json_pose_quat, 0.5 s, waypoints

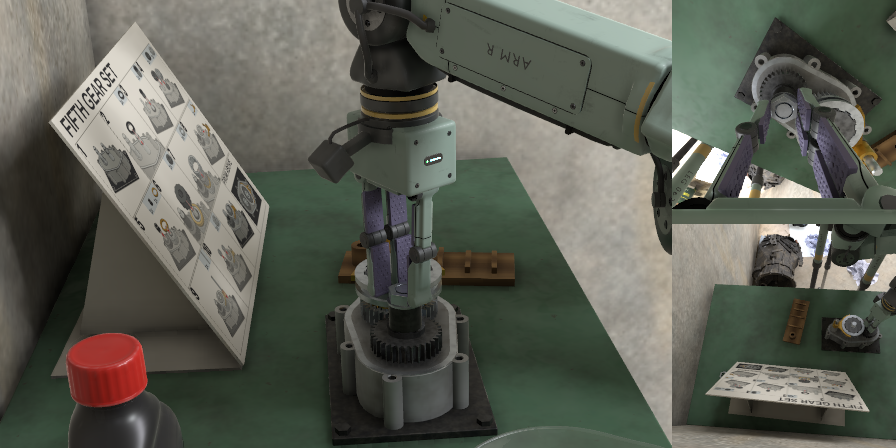R 472 217 128, 0 0 -100, 84 -54 0, 27. Base. Camera 196 985 527, 37 -84 -39, -92 -38 -5
{"arm": {"position": [0.472, 0.217, 0.128], "rotation": [0.001, -0.877, -0.480, 0.000], "gripper": 0.027}, "base": [0.000, 0.000, 0.000]}

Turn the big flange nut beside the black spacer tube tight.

{"arm": {"rotation": [0.001, -0.981, -0.195, 0.000], "gripper": 0.018}}
